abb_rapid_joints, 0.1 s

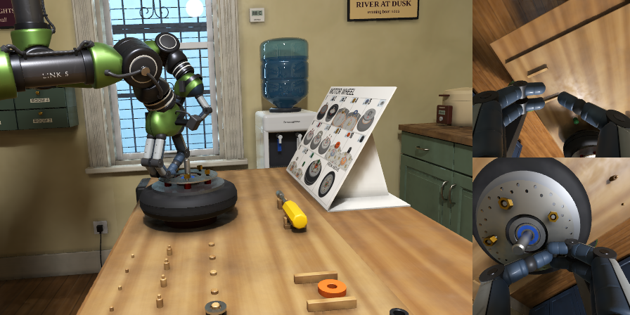R joints -26 -9 103 22 -61 144, 408 -21 105, -1 -1 -100, -55 -84 2, 0, tips 0 -7 127, 12 3 128, -12 4 129. L joints 30 -5 109 34 -83 123, 445 362 169, 0 0 -100, 87 -49 0, 16, tips 0 17 129, 12 -16 131, -12 -15 131. Torso joints 837. Base. Camera 486 -801 284, 7 98 -18, 100 -8 -4
T_ROB_R: MoveAbsJ [-25.9,-9.0,103.1,22.0,-61.0,144.3], vmax, fine, tool0;
T_ROB_R: g_MoveTo 0.0;
T_ROB_R: Set_thumb [0.0,-7.1,127.2];
T_ROB_R: Set_index [11.5,3.4,128.3];
T_ROB_R: Set_middle [-11.5,4.3,128.7];
T_ROB_L: MoveAbsJ [29.9,-4.5,109.3,33.7,-82.9,123.4], vmax, fine, tool0;
T_ROB_L: g_MoveTo 15.8;
T_ROB_L: Set_thumb [0.0,17.1,129.5];
T_ROB_L: Set_index [11.5,-16.1,131.0];
T_ROB_L: Set_middle [-11.5,-15.4,130.5];
Set_torso [837.3];
Set_base [0.0,0.0,0.0];

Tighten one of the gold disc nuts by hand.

T_ROB_R: MoveAbsJ [-27.1,-10.1,103.8,16.9,-57.0,153.5], vmax, fine, tool0;
T_ROB_R: Set_thumb [0.0,-2.2,124.8];
T_ROB_R: Set_index [11.5,2.5,127.8];
T_ROB_R: Set_middle [-11.5,2.5,127.8];
T_ROB_L: MoveAbsJ [29.9,-4.6,109.4,33.7,-82.9,123.4], vmax, fine, tool0;
T_ROB_L: g_MoveTo 16.1;
T_ROB_L: Set_thumb [0.0,17.4,129.5];
T_ROB_L: Set_index [11.5,-16.0,131.0];
T_ROB_L: Set_middle [-11.5,-15.4,130.2];
Set_base [-0.1,0.0,0.0];
